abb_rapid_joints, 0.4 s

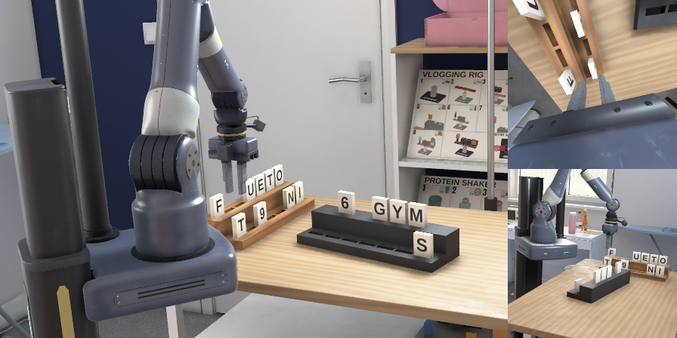R joints -51 31 105 0 45 13, 292 288 941, -1 -1 -100, 61 -79 0, 26. Torso joints 544. Base. Camera -296 -1511 1472, 32 91 -25, 93 -35 -7
MoveAbsJ [-50.9,30.6,105.4,0.4,44.6,13.2], vmax, fine, tool0;
g_MoveTo 26.0;
Set_torso [543.5];
Set_base [0.0,0.0,0.0];

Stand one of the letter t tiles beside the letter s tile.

MoveAbsJ [-51.0,32.2,106.2,0.0,41.9,13.7], vmax, fine, tool0;
g_MoveTo 26.3;
Set_base [0.0,0.2,0.0];
